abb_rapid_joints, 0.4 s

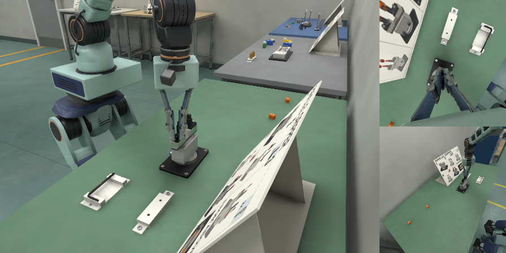R joints 0 36 -23 92 15 56 18, 541 -149 121, -1 -1 -100, -72 -70 1, 9. Torso joints 386. Base. Camera 919 -599 455, -53 70 -48, 80 60 0
MoveAbsJ [-0.3,36.1,-22.7,91.8,15.3,55.6,18.4], vmax, fine, tool0;
g_MoveTo 9.0;
Set_torso [386.2];
Set_base [0.0,0.0,0.0];

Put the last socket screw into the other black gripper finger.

MoveAbsJ [-9.2,38.1,-36.1,93.4,25.1,57.3,62.4], vmax, fine, tool0;
g_MoveTo 5.9;
Set_base [0.1,0.1,0.0];
